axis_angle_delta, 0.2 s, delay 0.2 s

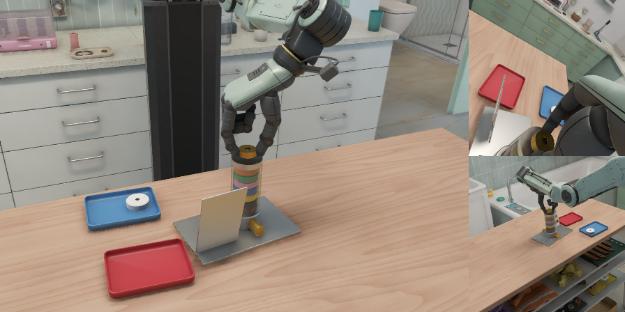R 750 -41 1027, 0 0 -100, -17 -98 0, 13, tips 19 33 148, 21 78 150, 8 52 84, -14 48 75. Camera 1489 -292 1438, -84 26 -48, 28 96 3

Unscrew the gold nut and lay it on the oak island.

position: 0.2 2.4 0.0; rotation: 0.25 0.12 0.96 0.1; gripper: 0.0; thumb: 0.1 1.2 -0.3; index: 0.2 -1.5 -0.4; middle: 0.0 0.0 -0.6; ring: 0.0 0.1 -0.4
